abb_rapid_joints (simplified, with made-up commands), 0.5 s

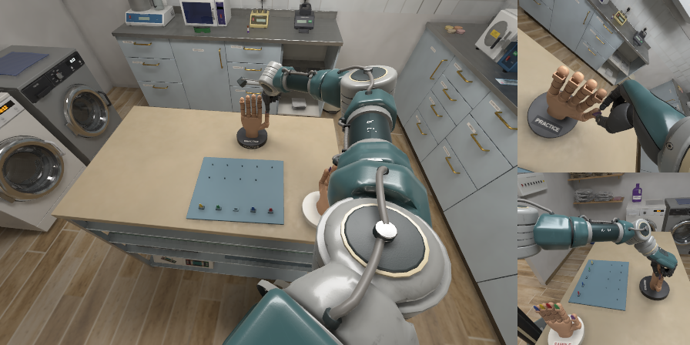R joints 80 69 -99 61 60 -46 60, 581 -626 185, 2 -4 -100, 65 -76 4, 3, tips 15 34 124, 16 60 126, 7 43 70, -10 40 62, -21 39 56. Torso joints 883. Base. Camera 104 -61 716, 41 -44 -80, -73 -68 0
MoveAbsJ [79.7,69.1,-98.8,60.8,59.8,-46.5,60.0], v10, fine, tool0;
g_MoveTo 3.0;
Set_thumb [14.8,33.7,124.2];
Set_index [15.7,60.2,125.7];
Set_middle [6.6,43.3,70.5];
Set_ring [-10.0,40.2,62.1];
Set_little [-21.2,38.9,55.9];
Set_torso [882.6];
Set_base [0.0,0.0,0.0];

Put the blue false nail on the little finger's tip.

MoveAbsJ [80.9,70.4,-98.3,63.4,59.0,-48.4,60.4], v30, fine, tool0;
g_MoveTo 4.3;
Set_thumb [14.9,33.5,124.3];
Set_index [15.5,60.1,125.8];
Set_middle [6.6,43.6,73.9];
Set_ring [-10.0,40.3,65.6];
Set_little [-21.2,38.9,58.9];
Set_base [0.0,-0.1,0.0];
